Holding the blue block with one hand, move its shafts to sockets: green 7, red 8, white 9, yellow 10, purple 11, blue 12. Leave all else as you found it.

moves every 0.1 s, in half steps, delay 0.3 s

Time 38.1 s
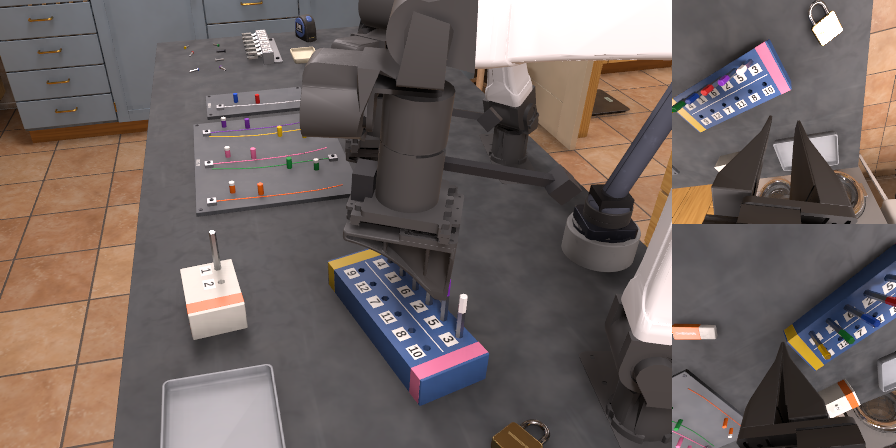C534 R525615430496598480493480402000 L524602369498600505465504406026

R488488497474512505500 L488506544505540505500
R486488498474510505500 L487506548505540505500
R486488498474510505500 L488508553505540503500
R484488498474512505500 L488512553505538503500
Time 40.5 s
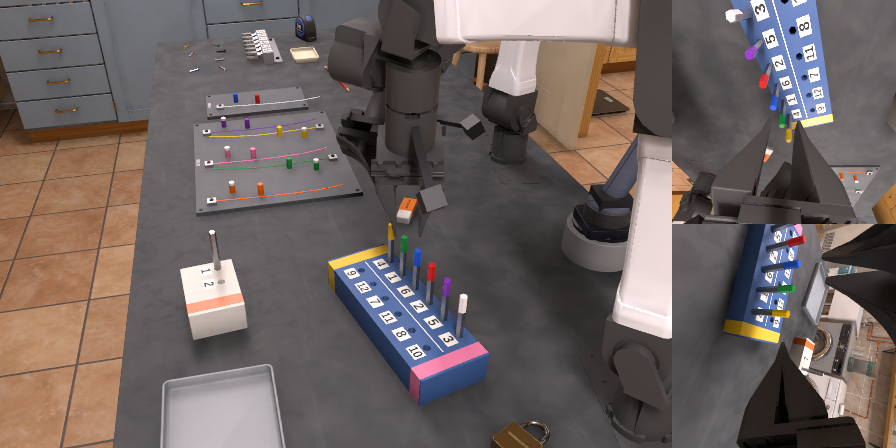C534 R515613428465554423475416452000 L520610403505599515401503512026

R489558480499504498500 L501512513500500500500
R489570478 L497512512498500501500
R496570482499502496500 L493512517499500502500
R503562490 L490508520499498502500
R505546495501500496500 L491508525501498502500
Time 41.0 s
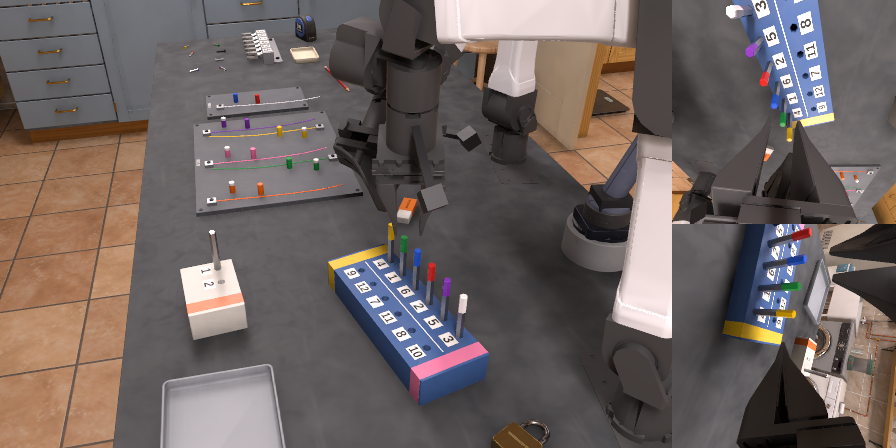C534 R513619425464553423475415454000 L520610404504599516401502512026

R506534500 L493508525
R506528502 L494508523
R506526502503500497500 L494508521
R507526504505500495500 L495508519
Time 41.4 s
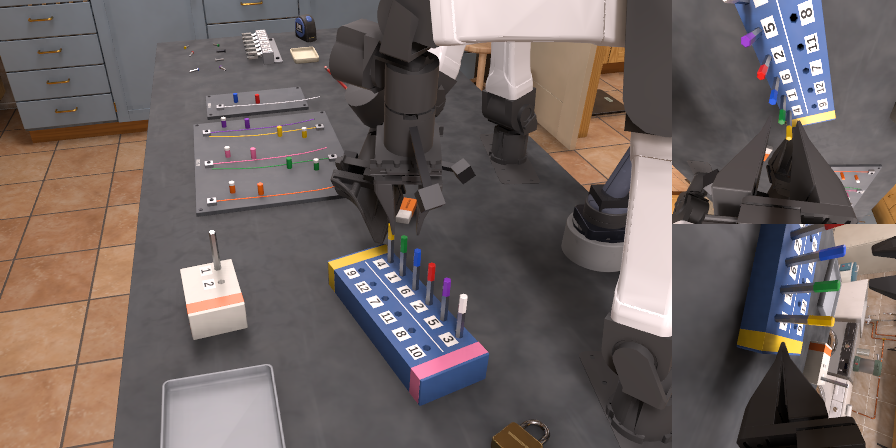C534 R513628424465553423473415454000 L520612407504599515401502512026

R508530508506502493500 L495506517
R511538511511502490500 L493504517501502504500
R518552519516502488500 L494502515
R528578534526502480500
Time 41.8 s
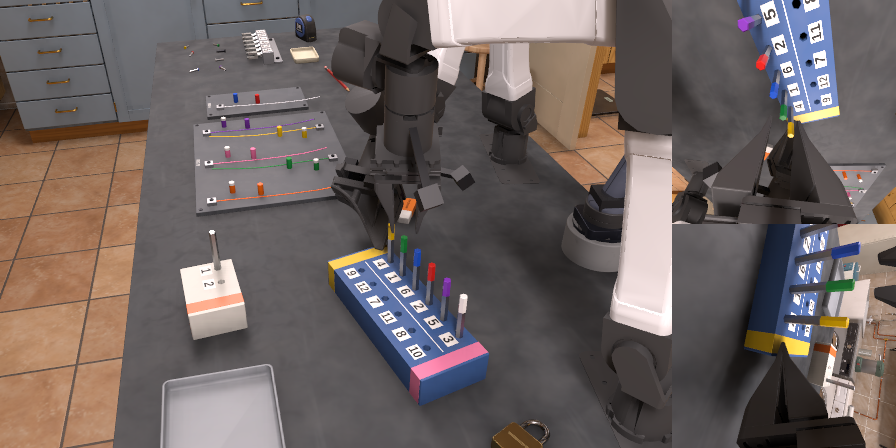C534 R513630424465553423473416454000 L520613410504599516401502512026

R542606551534504472500
R561634566547504463500
R575658582557504457500
R576662587557506455500
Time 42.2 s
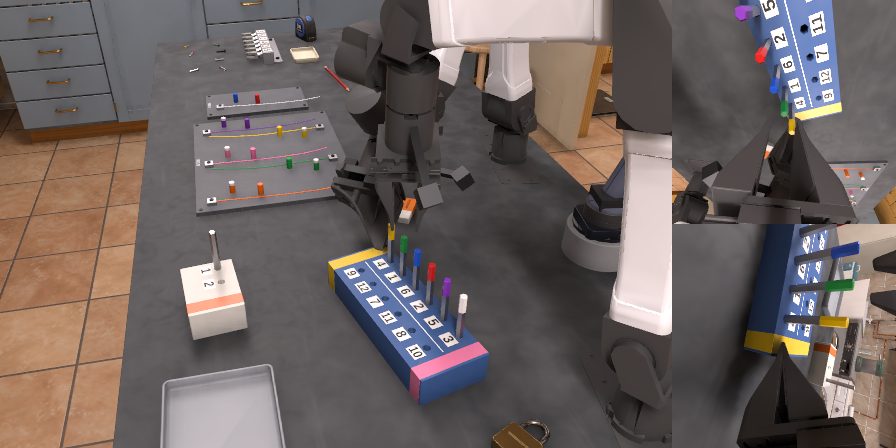C534 R514631424465555424473416453000 L520613411503599516401501513026

R574660586557506455500
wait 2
L497514505498500499500
L497528503
L498536499499498498500
L501540496499496496493
L502536499
L503532497499498496500
L501524496
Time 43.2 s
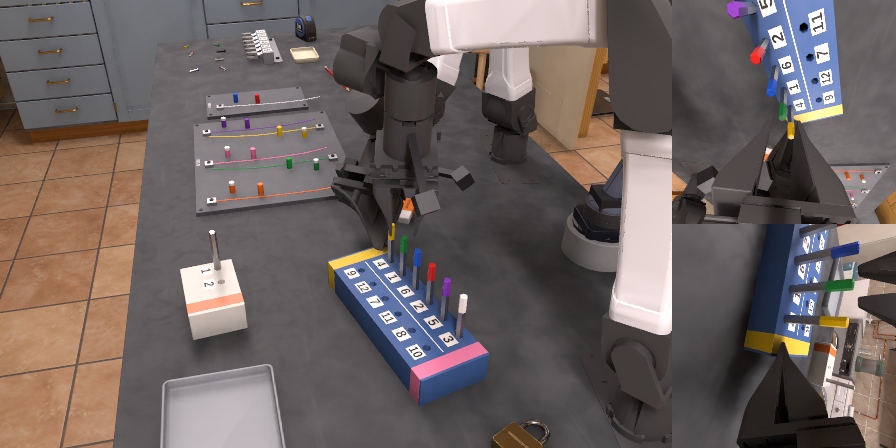C534 R514631424465555424473416453000 L519617411503599516401502512022

hold
hold
L500510500501498498481
hold
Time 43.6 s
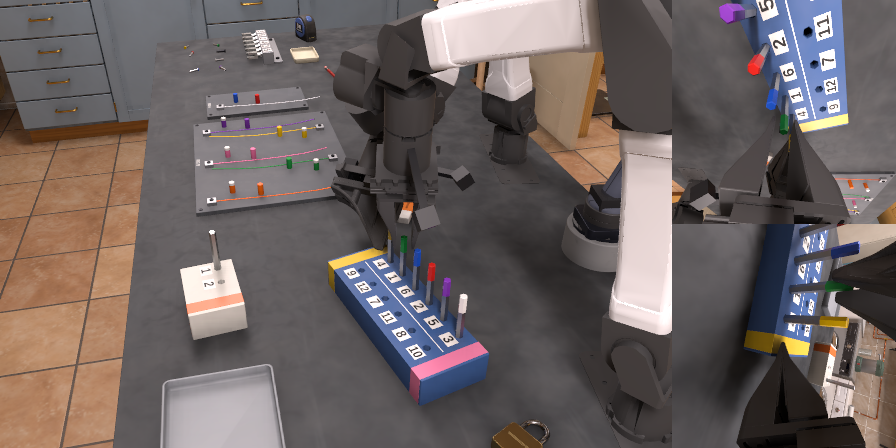C534 R514631424465555424473416453000 L520621411504599516401502512019

hold
hold
hold
hold
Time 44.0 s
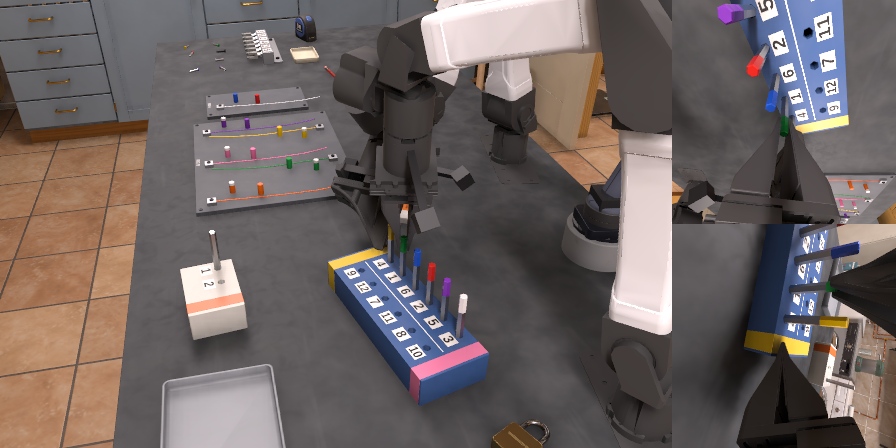C534 R514631424465555424473416453000 L520621411504599516401502511007

L498494499501498498509
L496480499502498501500
L498472499
L500468500
L500464500504498501500
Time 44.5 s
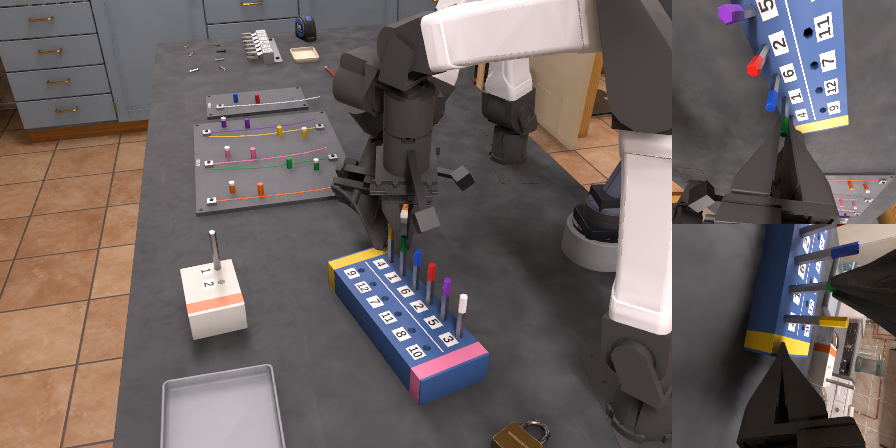C534 R514631424465555424473416453000 L520620411504599516401502511008

L499462502504498501509
L499470502
L499478502
hold
